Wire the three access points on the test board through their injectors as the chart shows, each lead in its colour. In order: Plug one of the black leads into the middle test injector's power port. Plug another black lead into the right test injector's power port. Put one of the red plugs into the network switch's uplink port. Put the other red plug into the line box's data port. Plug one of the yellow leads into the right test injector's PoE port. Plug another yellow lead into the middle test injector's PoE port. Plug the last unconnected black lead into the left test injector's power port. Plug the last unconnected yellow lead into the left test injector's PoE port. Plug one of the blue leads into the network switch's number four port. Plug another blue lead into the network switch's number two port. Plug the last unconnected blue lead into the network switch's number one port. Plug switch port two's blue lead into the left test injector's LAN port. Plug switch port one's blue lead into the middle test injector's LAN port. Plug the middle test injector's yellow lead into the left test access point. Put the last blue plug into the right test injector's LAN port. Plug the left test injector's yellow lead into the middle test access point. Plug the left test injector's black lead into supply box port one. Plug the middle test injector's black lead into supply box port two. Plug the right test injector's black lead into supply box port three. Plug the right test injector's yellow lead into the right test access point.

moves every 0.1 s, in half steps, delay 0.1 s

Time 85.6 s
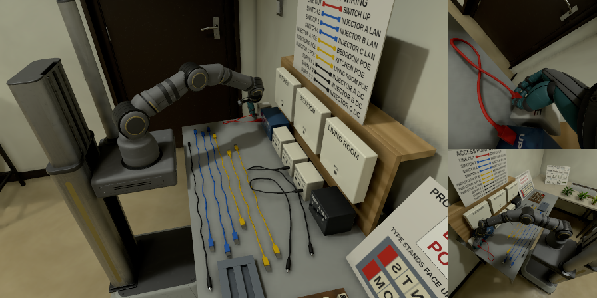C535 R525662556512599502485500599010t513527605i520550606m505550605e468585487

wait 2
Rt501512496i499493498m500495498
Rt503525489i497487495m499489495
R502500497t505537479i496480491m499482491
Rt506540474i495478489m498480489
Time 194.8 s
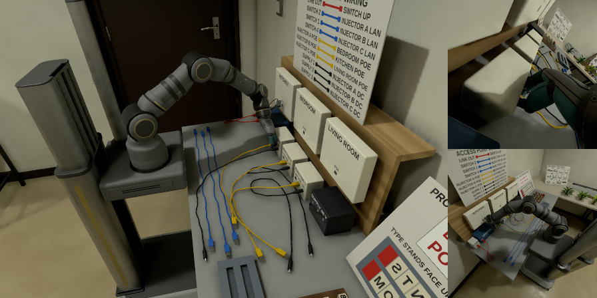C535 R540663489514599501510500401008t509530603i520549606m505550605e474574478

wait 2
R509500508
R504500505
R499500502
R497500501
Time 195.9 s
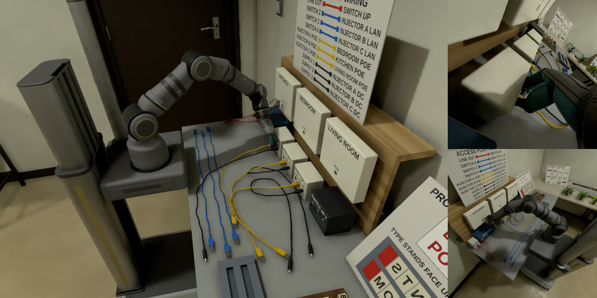C535 R540663489515599502511500401008t511529603i520549606m506550605e473572478

R497500498
hold
hold
R501498498
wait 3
R498500499t505534481i496481491m498483490
Rt502515495i498492497m499492497
Rt500499500i501500500m500501500
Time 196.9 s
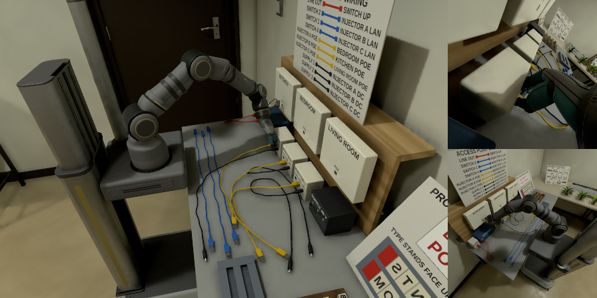C535 R540663489515599502511501401008t511529603i520549606m506550605e473572478

Ri501501500
Rt500499500i500502500m500502500
Rt500499500i500502500m500502500
Rt500496500i500504500m500504500
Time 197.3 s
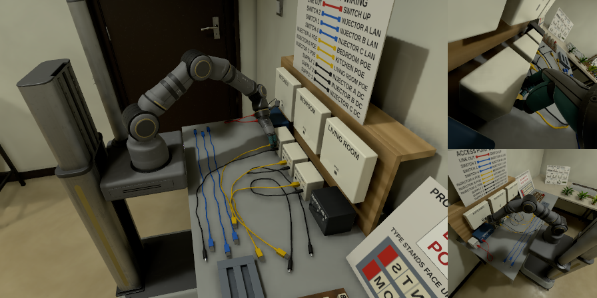C535 R539663489515599502512501401013t511526604i520551606m506552605e473572478

Rt501496500i500505500m500505500
Rt501497500i500503499m499505499
Rt501499500m499505500
hold
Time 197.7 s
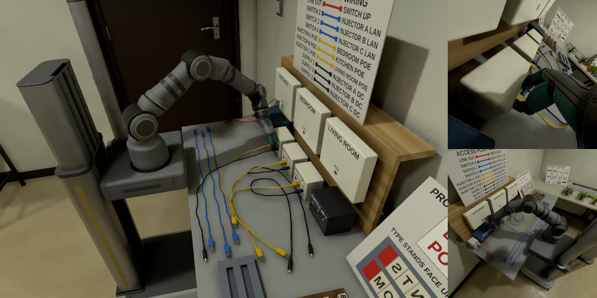C535 R539663489515599502512501401020t512523604i520556606m506555605e473572478

Rm500504501
hold
Rm500503501
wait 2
R499496497t501499500i500501500m500504501
R497490498
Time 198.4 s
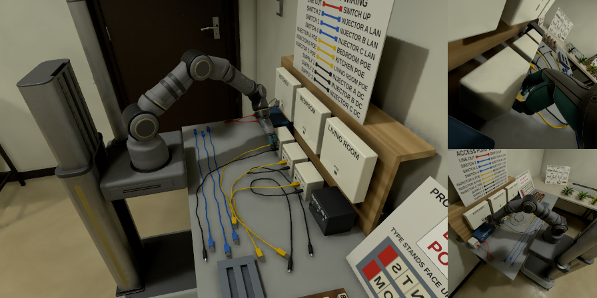C535 R539663489515599502511501401021t512523604i520556605m505557605e473572478

R490476497502498501500m500504501
R481462496500496500500m500500501
R465444492500490500500t500500501m500497500
R452434491500484500500
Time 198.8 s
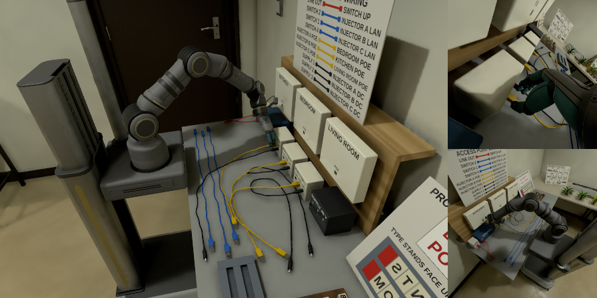C535 R537658489515599503513501401024t513522604i520556605m505561606e471569477

R438432495500472500500m500497499
R428440505499464502500
R420458524499456502500
R419476542499450502500
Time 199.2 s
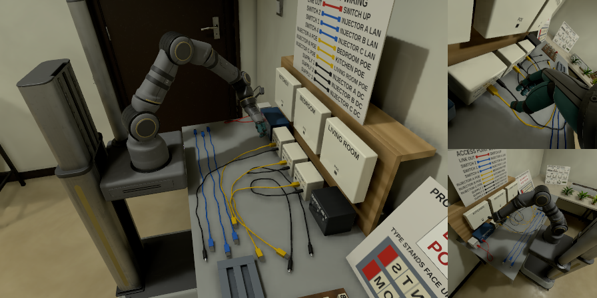C535 R526647489514599505531501405023t513522605i520557605m505557605e460556472

R420492556499444502500
R423500564500442500500
R424504570500442500500
R425506572500442500500
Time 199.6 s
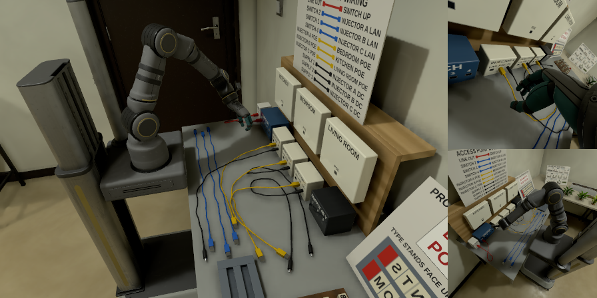C535 R511645500512599509562500421022t513522605i520557605m505557605e449548469

R425506572499440502500
R424506574499440502500
R422504573502440501500
R419506574502442501500
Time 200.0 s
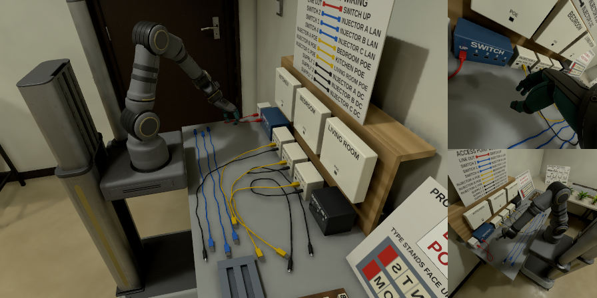C535 R497646514507599512586500449022t513522605i520557605m505557605e443546469

R418506573502442501500
R419510571500442500500
R424518565500444500500
R430528559500446500500
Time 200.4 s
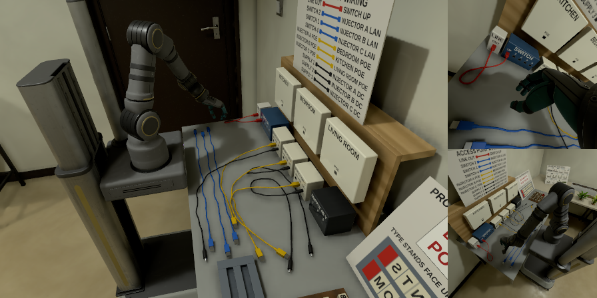C535 R482648527503599514599500484022t513522605i520557605m505557605e439545469

R442536550501452503500
R454536541502460501500
R470530524502472501500
R482518515500482500500
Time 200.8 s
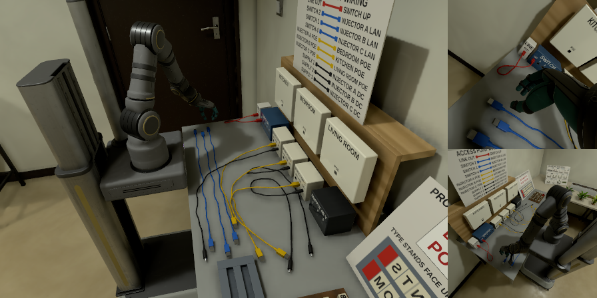C535 R471654536498599514599500513022t513522605i520557605m505557605e439547474

R493508505
hold
R501500498
hold
hold
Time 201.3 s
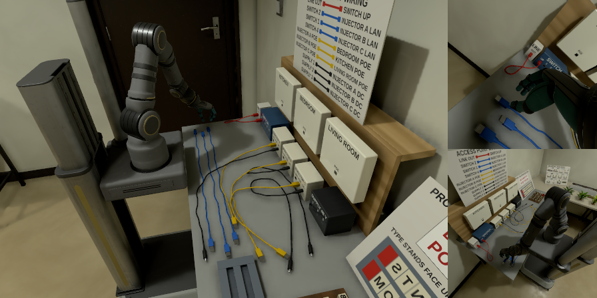C535 R470656538497599514598500518022t513522605i520557605m505557605e440548476

R501502498
R501508498
R500520500500498500500
R502532501
R502540501502496501500
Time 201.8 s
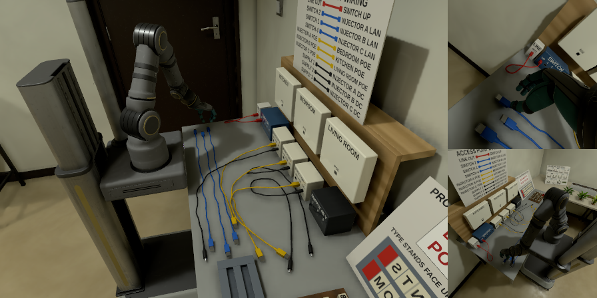C535 R470658538497599514598500519022t513522605i520557605m505557605e440549477

R503540502
R503530499
R503520499500498500500
hold
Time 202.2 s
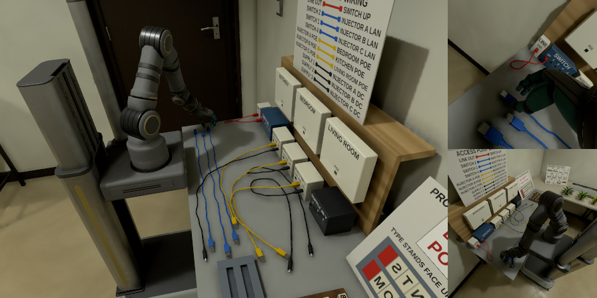C535 R470665538497599514598500520022t513522605i520557605m505557605e443552482

hold
hold
R500500500
R500502500
R500506500501500498500
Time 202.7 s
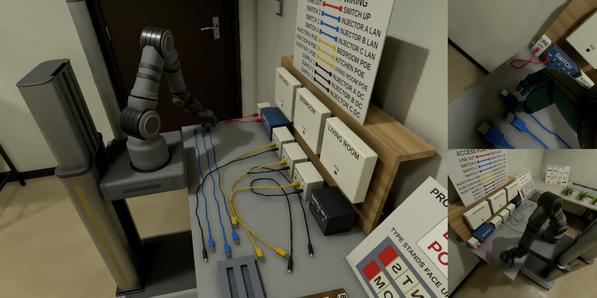C535 R470666538497599514598500521022t513522605i520557605m505557605e443553483

R501508498
R501510498
R502510497
R501510498
